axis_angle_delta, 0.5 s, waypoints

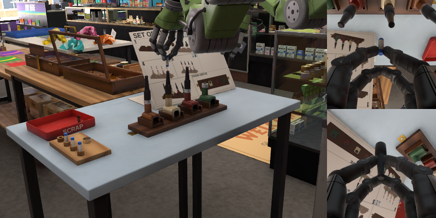R 511 -314 182, 24 24 -94, -70 71 0, 7, tips 18 -12 146, 18 11 146, -18 5 146, -18 -5 146. L 528 -15 216, 36 0 -93, 2 100 1, 3, tips 18 8 147, 18 -11 147, -18 -5 145, -18 6 145. Base. Camera -317 713 401, 72 -61 -32, -66 -75 -3

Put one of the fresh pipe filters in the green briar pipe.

right position: 0.0 0.1 0.0; rotation: -0.20 -0.97 -0.16 0.5; gripper: 0.0; thumb: 0.1 1.4 -0.7; index: -0.1 -2.1 -1.0; middle: 0.0 -2.2 -1.3; ring: 0.0 2.2 -1.3
left position: -1.8 -12.6 -0.5; rotation: -0.06 0.01 -1.00 8.9; gripper: 0.0; thumb: 0.0 -1.2 -0.6; index: 0.0 1.9 -0.8; middle: 0.0 1.3 -0.7; ring: 0.0 -1.3 -0.7
base: 0.0 0.0 0.0
